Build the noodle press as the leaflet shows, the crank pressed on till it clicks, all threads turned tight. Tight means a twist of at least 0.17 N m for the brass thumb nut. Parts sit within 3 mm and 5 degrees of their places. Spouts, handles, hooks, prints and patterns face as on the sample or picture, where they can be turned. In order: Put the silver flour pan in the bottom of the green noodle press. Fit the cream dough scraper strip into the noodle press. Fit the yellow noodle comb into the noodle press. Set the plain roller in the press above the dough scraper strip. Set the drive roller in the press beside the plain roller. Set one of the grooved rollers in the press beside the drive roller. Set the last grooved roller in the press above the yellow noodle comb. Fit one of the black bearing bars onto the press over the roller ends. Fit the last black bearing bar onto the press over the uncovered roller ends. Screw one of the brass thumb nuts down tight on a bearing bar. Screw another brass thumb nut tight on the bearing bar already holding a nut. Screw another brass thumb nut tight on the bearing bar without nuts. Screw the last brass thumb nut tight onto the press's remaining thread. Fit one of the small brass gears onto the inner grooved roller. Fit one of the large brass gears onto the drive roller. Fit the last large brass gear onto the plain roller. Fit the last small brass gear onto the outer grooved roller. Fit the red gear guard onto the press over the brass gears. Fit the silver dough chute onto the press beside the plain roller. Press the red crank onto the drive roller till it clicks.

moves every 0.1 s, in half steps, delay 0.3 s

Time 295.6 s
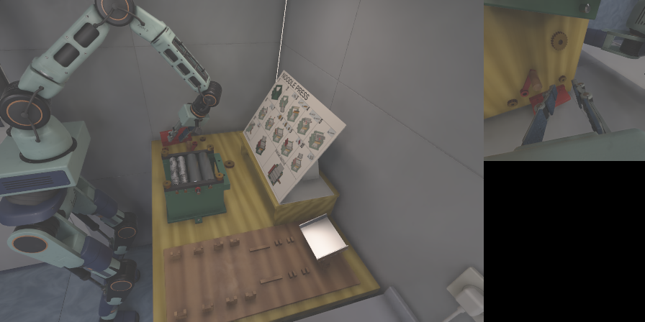C538 R437651476441577525434471431038e423531444

R479532520531474500500
R487518511517486499500
R492508505508494498500
hold
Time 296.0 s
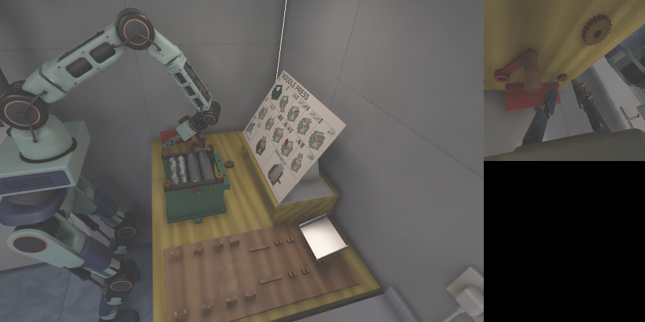C538 R429662483432567528458496409038e431543442

hold
hold
hold
hold
hold
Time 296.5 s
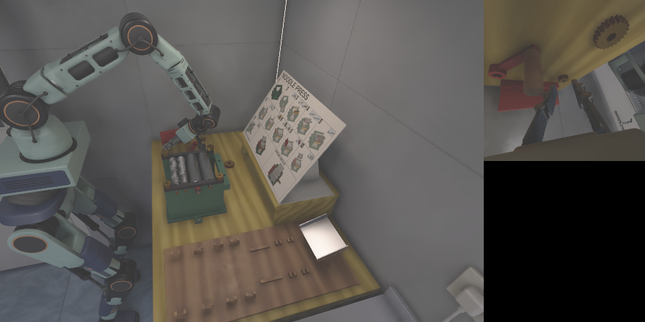C538 R428663483432567529461500408038e432544442

R493506503
R484514507
R479520508
R479520511
R481518507
R484514507
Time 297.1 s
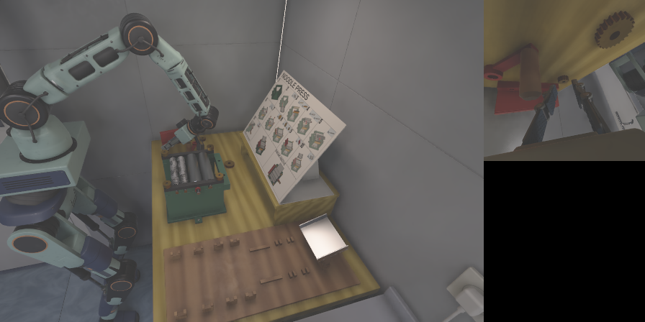C538 R426665484432567529461500408038e432544443

hold
R497502501
hold
hold
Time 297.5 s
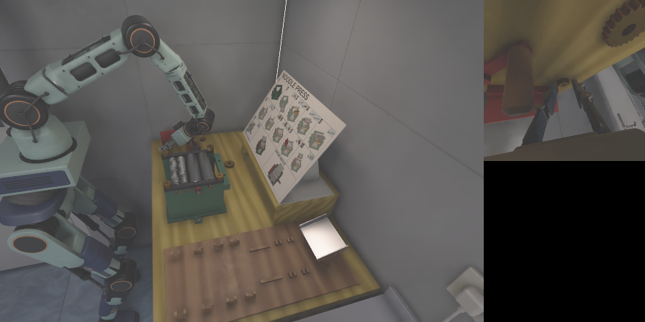C538 R423668486432567529461500408038e432546444

R500500500500500500473
hold
hold
hold
hold
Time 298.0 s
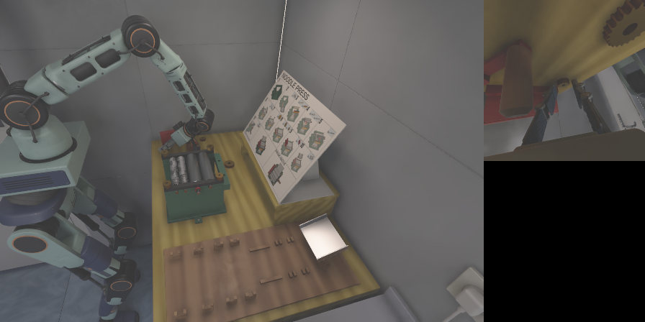C538 R423668486432567529461500408031e432546444

hold
hold
hold
R500488500
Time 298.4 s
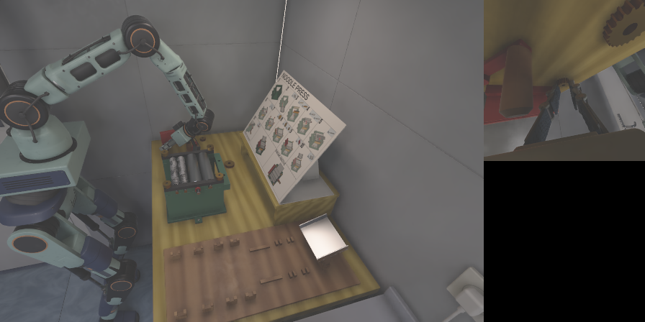C538 R422668486432567529461500408023e432546444

R501474498
R503460495494500499500
R509454489485500498500
R515458483476500497500
R518464478468500495500
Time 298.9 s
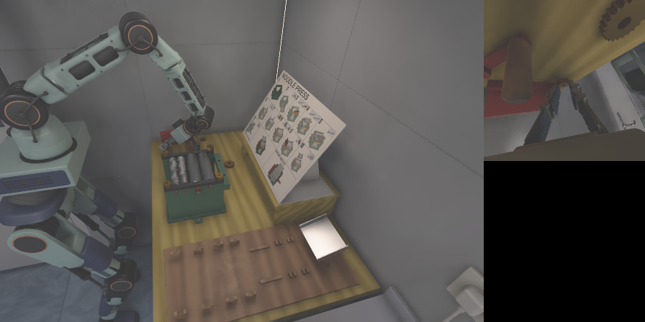C538 R423663485432568528460498408023e430541444

R523466470459500491500
R526462464450500490500
R528464461446500488500
R529468459446500486500
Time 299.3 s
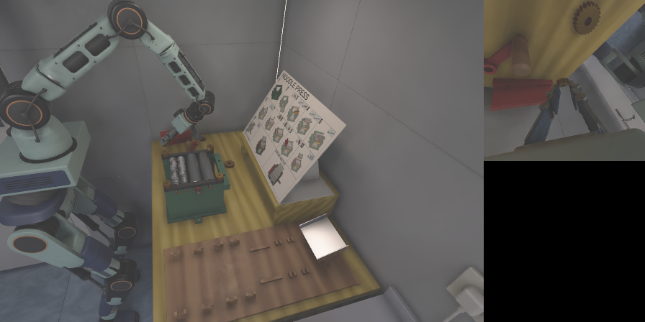C538 R427655480436576511459479411023e422534449

R529470459447500484500
R529474459447500484500
R529478459447500484500
R529482459448500482500
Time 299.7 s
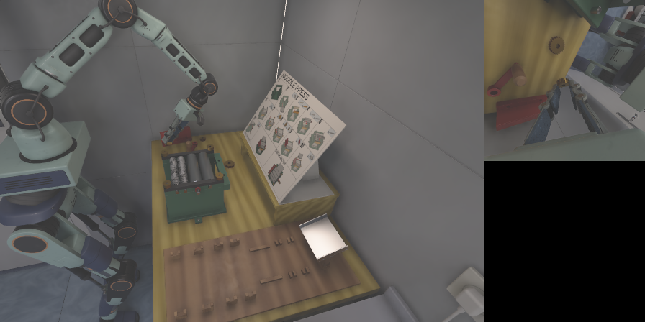C538 R433647472444580481455450426023e414532459

R529486459449500480500
R529488459449500480500
R531492460450500479500
R528494461451498477500
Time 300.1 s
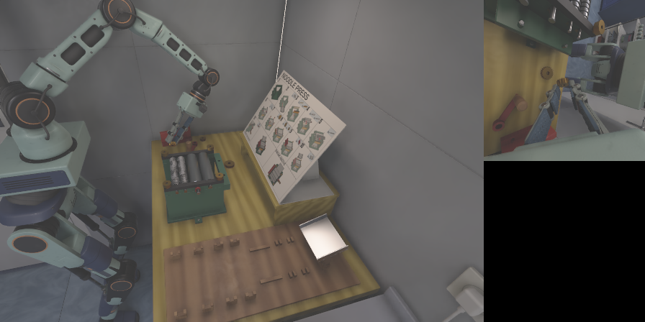C538 R440642463454574451446433450023e409537469

R525496459458498481500
R523498462467498485500
R519500465480498490500
R510500471490498497500
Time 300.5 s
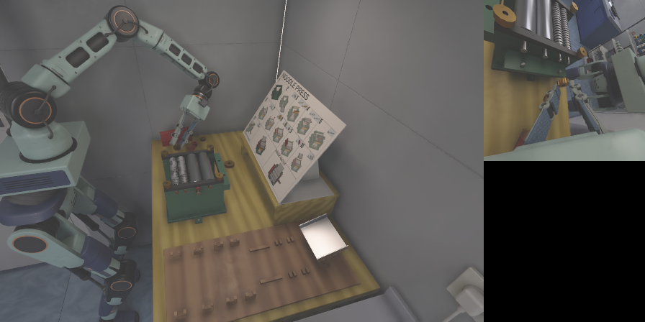C538 R446641454464558427435428475023e406548478

R503500483
hold
hold
hold
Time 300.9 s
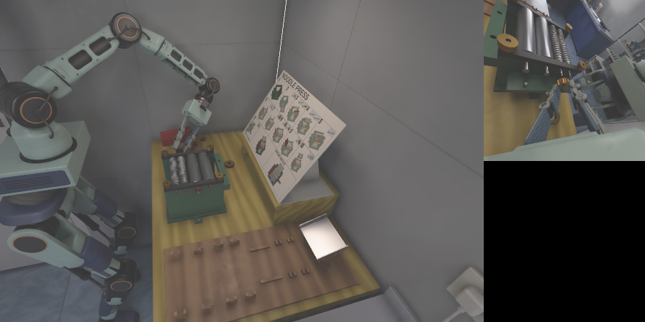C538 R449641448468552421432429481023e407551479

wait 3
R502500497
R502502492
R505500489
R503500488
R502500489501500498500
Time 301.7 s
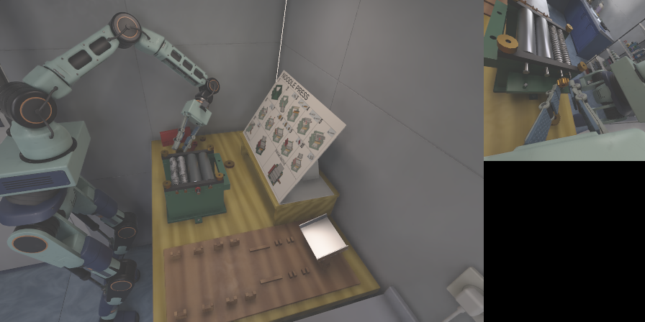C538 R449641448468552421432429481023e407551479

R502500492
R502500492
hold
hold
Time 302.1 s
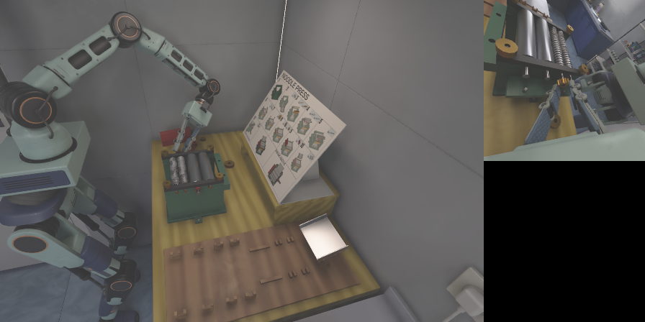C538 R449641446468552421432429481023e407550479

hold
R501500498
R501500494
R503500490
R503500490
